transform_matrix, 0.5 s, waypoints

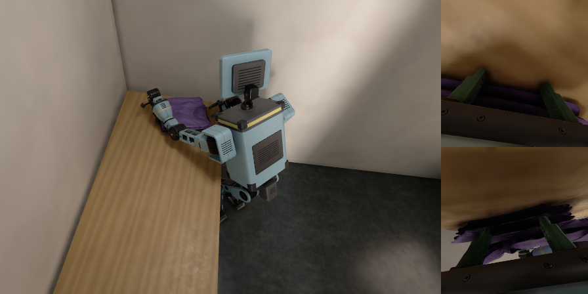R 468 -48 41, 35 77 -54, -91 42 0, 80. L 653 311 16, -2 -3 -100, 91 -41 -1, 90. Base. Camera -512 907 1436, 39 -46 -80, -61 -78 16
right matrix: -0.230 -0.909 0.348 0.468 -0.491 0.417 0.765 -0.048 -0.840 0.005 -0.542 0.041; gripper: 0.080
left matrix: 0.413 0.911 -0.021 0.653 0.910 -0.413 -0.030 0.311 -0.036 -0.007 -0.999 0.016; gripper: 0.090
base: 0.000 0.000 0.000

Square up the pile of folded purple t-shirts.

right matrix: -0.230 -0.909 0.349 0.469 -0.489 0.417 0.766 -0.047 -0.841 0.005 -0.541 0.041
left matrix: 0.413 0.911 -0.024 0.643 0.910 -0.413 -0.032 0.303 -0.039 -0.008 -0.999 0.016
